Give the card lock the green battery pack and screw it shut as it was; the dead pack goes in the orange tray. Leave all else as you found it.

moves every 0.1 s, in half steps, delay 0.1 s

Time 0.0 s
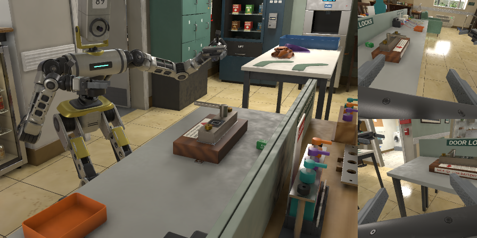C520 R433587581599507508509484402110e341643591 L540572648464516408408512538110e509605729

hold
R500496500 L500496500
R500482500e500482500 L500482500e500482500
R500466500e499464502 L500466500e500466500
R500452500e501454498 L500452500e500454500
R500448500e503452490 L500448500e503450500
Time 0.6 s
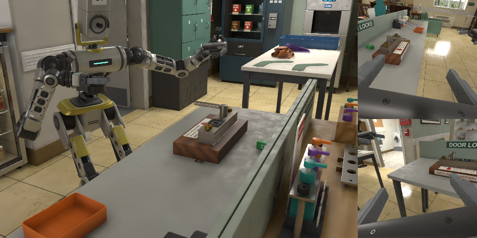C520 R433582581599507508509484402110e341639591 L540567648464516408408512538110e510601729

R500452500e502456494 L500452500e502454501
R500456500e501458498 L500456500e500456500
R500458500e499458502 L500458500e500458500
R500460500e499458502 L500458500e500458500
R500468500e497464510 L500468500e497466500
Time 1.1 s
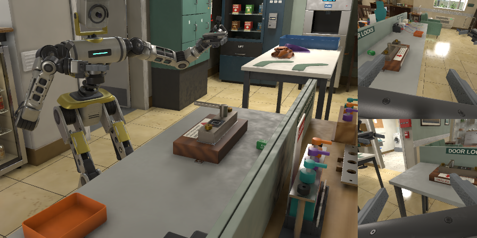C520 R433569581599507508509484402110e342627589 L540554648464516408408512538110e510588729

R500482500e496476515 L500484500e497480500
hold
hold
hold
hold
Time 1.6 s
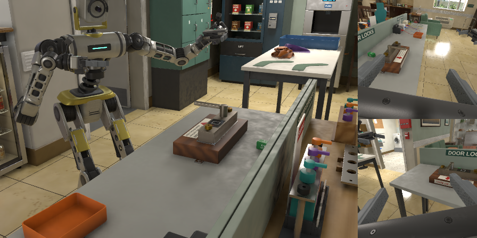C520 R433566581599507508509484402110e341622591 L540551648464516408408512538110e509584729

R500500500
E488510
E461532
E430558
E409576
E407577
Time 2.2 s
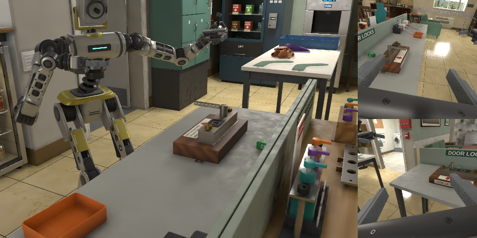C520 R433566581599507508509484402110e341622591 L540551648464516408408512538110e509584729

E428559
hold
hold
hold
hold
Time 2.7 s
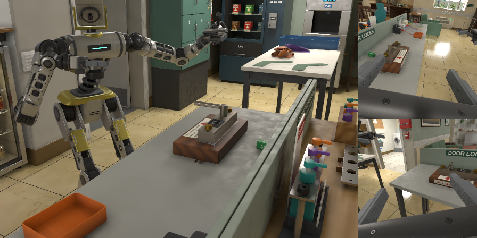C520 R433566581599507508509484402110e341622591 L540551648464516408408512538110e509584729

hold
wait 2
B503500501
B511500505
B523500511
B535501516
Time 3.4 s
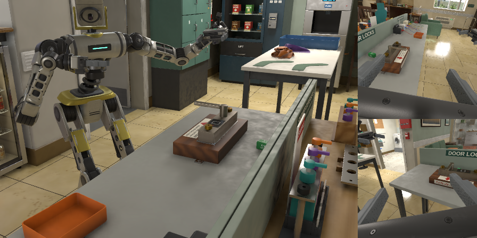C520 R435566580599507508509484402110e343622590 L541551648465516408408513537110e510584728

B545501521
L502500500 B554501525
B561501528
B565502530
B566502531
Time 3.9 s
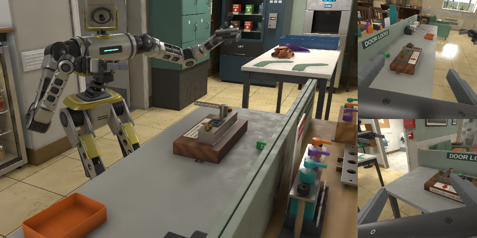C520 R458566565598507516517484403110e366622567 L559551640472516405405512530110e521584718

B566502531
B563502530
B557502527
B550501523
B541501519
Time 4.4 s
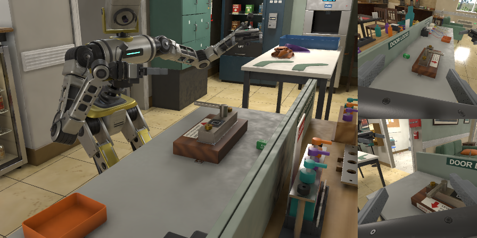C520 R492566546596507527528484405110e400622538 L584551633483516403403512519110e538583706

B530500515
L498500499 B518500509
B507500503
hold
hold
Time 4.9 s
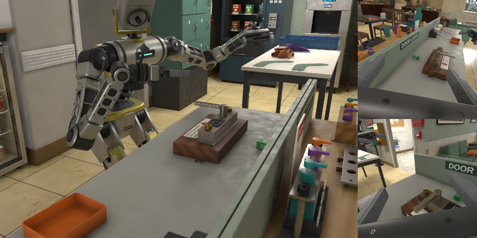C520 R507566540595507532532484407110e415622527 L595551630487516402402512515110e545584702

hold
hold
hold
R506498492498502508500 L491520482509500500500
R513496482497504519500 L482542464521498499500
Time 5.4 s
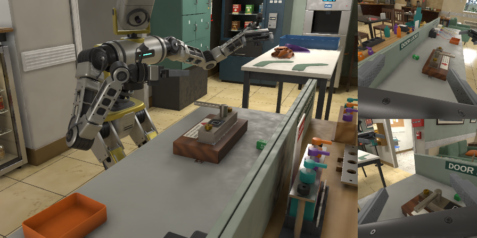C520 R507566540595508531532484407110e415622528 L594551630487516402402512515110e545584702

R519494471498506528500 L475564446530498497500
R520496468497508534460 L469574436535498497500
R522500464496508536460 L464576429537498498500
R522504464496508536460 L462570428539496497460
R520510463496508536467 L461560425539496497460e528472478
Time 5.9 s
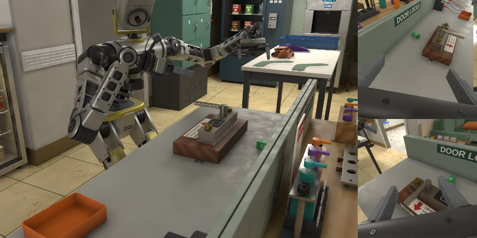C520 R512565532590535525530490405061e423608511 L586569614489545411402509516110e544581704

R519514465495510538500 L460550422538496496460e543504445
R519520465495510538500 L459538415537498498464e554520417
R519524465496508536500 L456530414538498499500
R519528465496508536500 L455522411539496497500
R519530467496508536500 L453516410538496494500
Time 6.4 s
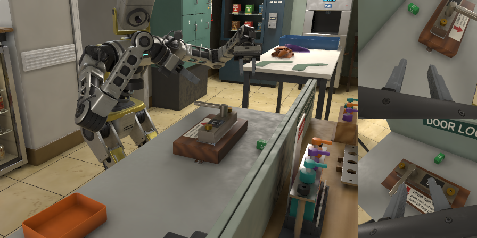C520 R517570522575564516525496403038e433593502 L575581592493573433402506517038e555580688

R517530466496508536500e529448485 L453514410538496496500
R517530466496508536500e520440483 L453514410539498497500e529468363
R515530465495508538500e517434484 L453514410539498497500e517458361
R514530467496508536500e521436488 L452512412538498496500e504442373
R515528465496508536500e528438494 L450512411537496498500e492424380
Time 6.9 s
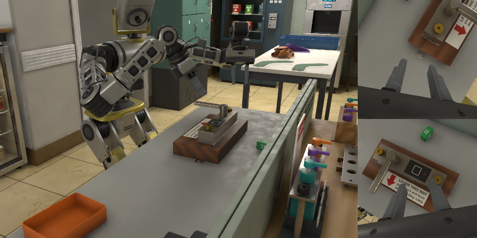C520 R522578513549587509518499402038e440579498 L562585568497593463401503516038e565574653

R517528466496508536500e531442500 L452512412537496498500e480414381
R516528468496508536500e538442505 L456516418537498498500e462416381
R513530469496510536500e544444510 L463522431535498497500e452436394
R511532472496508536500e545452513 L476532455525498499500
R510534476495508533500e545464518 L488540479513500500500e480500468
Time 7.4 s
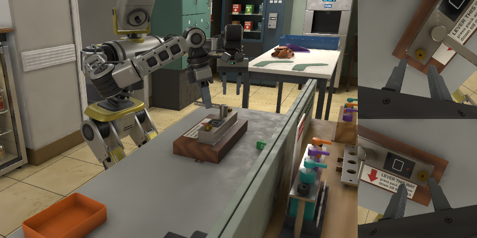C520 R526586504518598503510501401038e449563499 L551589547500600496401501514038e558554621

R505538485496506527500e532478516 L496530494504500500500e494510486
R499536493497504519500e520486510
R497522496497502510500e511496505 L498500499500500500500
R500508500e504498502
hold
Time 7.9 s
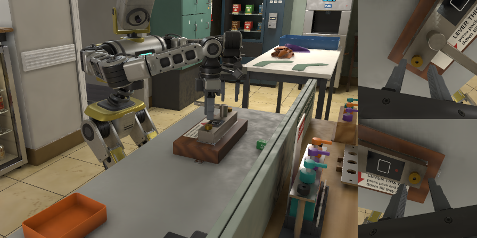C520 R526594501500600500506500400038e457557502 L550594545500600500401500514038e555554616

hold
L500500500
hold
R502504501500504500500 L502506501500504500500
R501510503500510500500 L501512503500510500500
R502518505501514498500 L500518504500514500500
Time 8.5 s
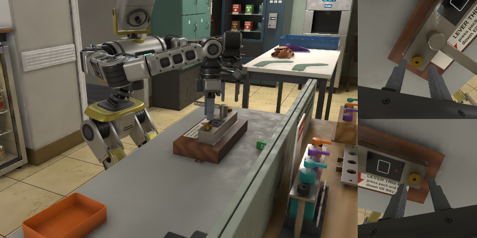C520 R526594501500600500505500400038e457557502 L550594545500600500401500515038e555555616

R501524507501516498500 L501524507500516500500
R499530506502514501500 L500532504500514500500
R500536504 L501540503
R502532501 L502534501
R500520500 L500520500
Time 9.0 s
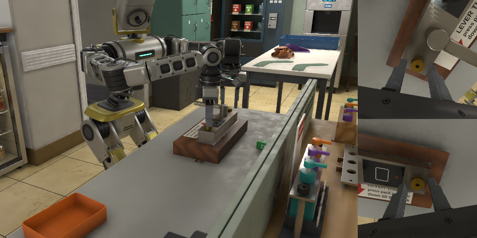C520 R527601503500600501494501400038e456561502 L550602547500600500403500526038e556559618

R500508500
hold
L500500500
R500500500500500500475 L500500500500500500475
hold
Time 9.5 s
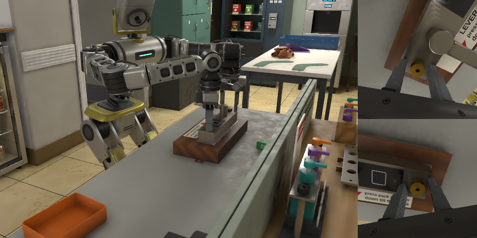C520 R527604503500600501494501400038e456562501 L550604547500600500403500526038e556560618

hold
hold
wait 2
R500500500500458500500 L502500501500458500500
R500500500500414500500 L502500501500416500500
R500500500500396500500 L500500500500398500500
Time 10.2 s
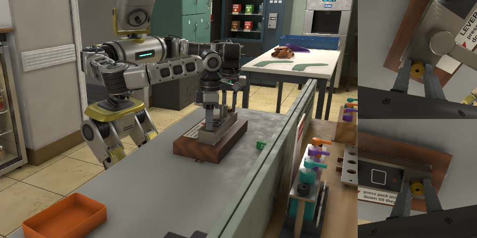C520 R527604503500600500505500400022e456562501 L550604547500600500401500515023e556560618

R500500500500396500500 L500500500500398500500
R500500500500396500500 L500500500500398500500
R500500500500396500500 L500500500500398500500
R500500500500396500500 L500500500500396500500
R500500500498396499500 L500500500500396500500
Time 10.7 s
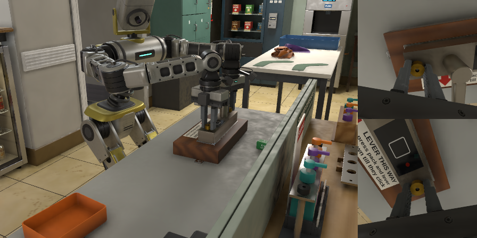C520 R527604503500600501584500446022e456561501 L550604547500600500429500429022e556561618

R501500498498394499500 L500500500498398499500
R501500498500394500500 L500500500498398499500
R501500498500396500500 L500500500500396500500
R503500499500396500500 L500500500500396500500
R503500499500396500500 L501500498500398500500
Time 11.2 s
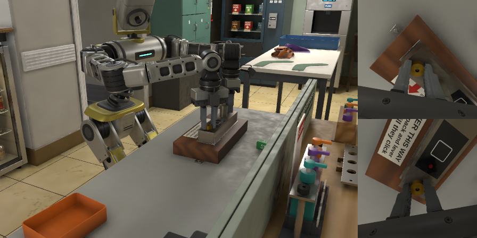C520 R526604503500600501592500539022e455561501 L550604547500600500516500401022e556561618

R503500499498396499500 L501500498499398502500
R503500499498396499500 L501500498499396502500
R503500499500402500500 L501500498500404500500
R503500499500438500500 L501500498500440500500
R503500499500476500500 L501500498500476500500
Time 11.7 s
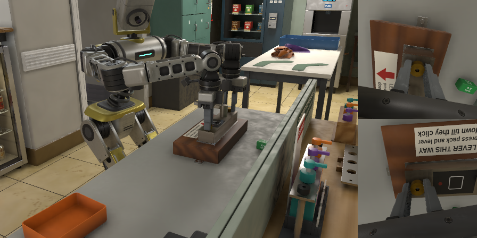C520 R526604503500600501523499597022e455560501 L550604547500600500589500454022e556562617

hold
hold
R500500500500500500500
hold
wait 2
R502500501500548500511 L501500498500548500511
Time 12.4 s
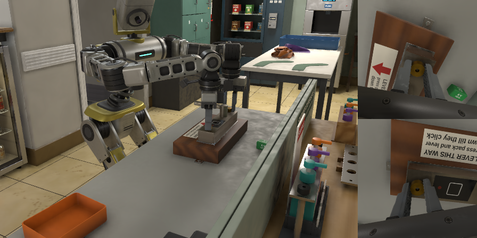C520 R526604503500600501512499599022e455560501 L550604547500600500593500464022e556562617

R502500501500594500500 L500500500500594500500
R502500501500614500500 L500500500500614500500
R500500500500614500500 L500500500500614500500
R500500500500614500500 L500500500500614500500
R500500500500614500500 L500500500500614500500
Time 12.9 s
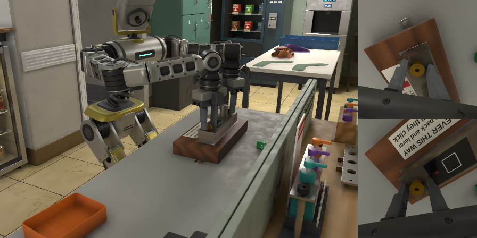C520 R527604503500600500583500556033e456560501 L550604547500600500534500406033e556561618

R500500500500614500500 L500500500500614500500
R500500500501614498500 L500500500500614500500
R500500500501614498500 L500500500500614500500
R500500500500614500500 L500500500500614500500
R500500500500614500500 L500500500500614500500
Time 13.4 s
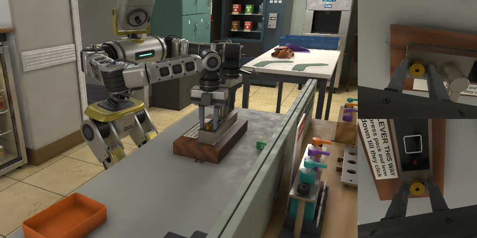C520 R527604503500600501590500456033e455561501 L550604547500600500436500424033e556560618

R500500500500614500500 L500500500500614500500
R498500499500614500500 L500500500500614500500
R500500500500614500500 L500500500500614500500
R500500500500614500500 L500500500500614500500
R500500500500614500500 L500500500500614500500
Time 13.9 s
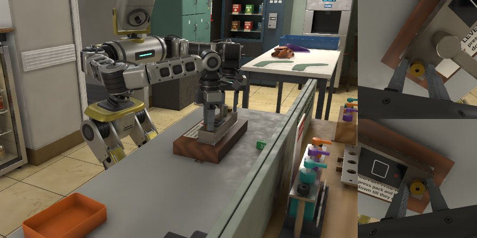C520 R527604503500600500507500400033e456562501 L550604547500600500402500517033e556560618

R500500500500614500500 L500500500500614500500
R500500500500614500500 L500500500500614500500
R500500500501614498500 L500500500500614500500
R500500500501614498500 L500500500500614500500
R500500500500614500500 L500500500500614500500
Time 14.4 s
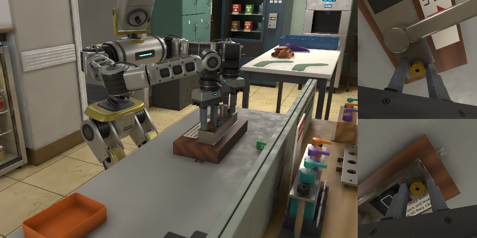C520 R526604503501600500417501444033e456563501 L550604547500600500466500594033e556559618

R502500501500614500500 L500500500500614500500
R502500501500614500500 L500500500500614500500
R500500500500598500480 L500500500500598500480
R500500500500522500500 L500500500500522500500
R500500500500438500500 L500500500500438500500
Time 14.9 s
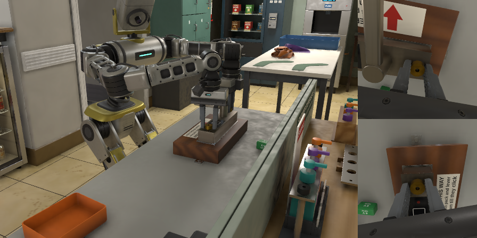C520 R527604503500600500406500533023e456564502 L550604547500600500555500584023e556559618

R500500500500394500500 L500500500500394500500
R500500500500386500500 L500500500500386500500
R500500500500386500500 L500500500500386500500
R501500498500386500500 L500500500500386500500
R501500498500386500500 L500500500500386500500
